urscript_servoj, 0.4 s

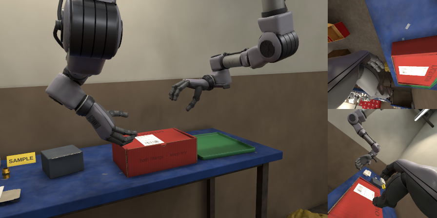R joints -5 16 91 91 -89 -93, 331 -135 226, -1 62 -78, 1 78 62, 59, tips 15 9 124, 24 84 125, 5 84 125, -14 83 122, -36 84 109. L joints -25 7 106 56 -87 117, 237 120 183, 27 -95 -15, 47 -1 88, 59, tips 15 -10 124, 24 -84 125, 5 -84 126, -14 -84 121, -36 -84 110. Torso joints 734. Base. Camera -540 352 367, 89 -42 -16, -43 -90 -3
servoj([-0.0809, 0.2710, 1.5890, 1.5855, -1.5506, -1.6223]) # right
rq_move(97) # right
set_thumb([0.015, 0.009, 0.124]) # right
set_index([0.024, 0.084, 0.125]) # right
set_middle([0.005, 0.084, 0.125]) # right
set_ring([-0.014, 0.083, 0.122]) # right
set_little([-0.036, 0.084, 0.109]) # right
servoj([-0.4302, 0.1260, 1.8522, 0.9787, -1.5114, 2.0450]) # left
rq_move(98) # left
set_thumb([0.015, -0.010, 0.124]) # left
set_index([0.024, -0.084, 0.125]) # left
set_middle([0.005, -0.084, 0.126]) # left
set_ring([-0.014, -0.084, 0.121]) # left
set_little([-0.036, -0.084, 0.110]) # left
set_torso([0.734])
set_base([0.000, 0.000, 0.0000])

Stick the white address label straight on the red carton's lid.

halt
